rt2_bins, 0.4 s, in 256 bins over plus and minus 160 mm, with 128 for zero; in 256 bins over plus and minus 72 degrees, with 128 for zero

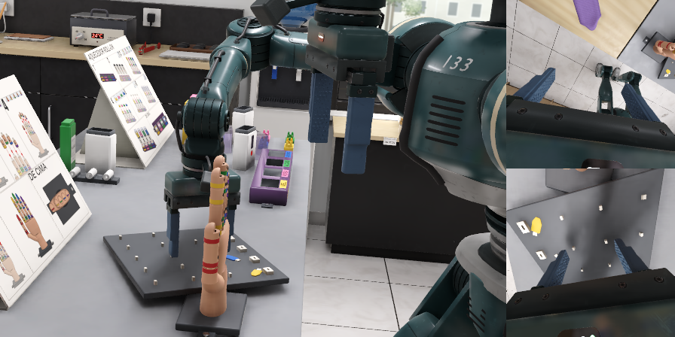R 446 -91 56, -1 0 -100, 98 20 -1, 76. L 379 340 332, 0 0 -100, 0 -100 0, 110. Base. Camera 619 1072 512, -20 -94 -27, -98 19 7

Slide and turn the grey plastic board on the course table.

0 127 127 111 128 128 128 78 128 128 128 128 128 128 0 128 128 128
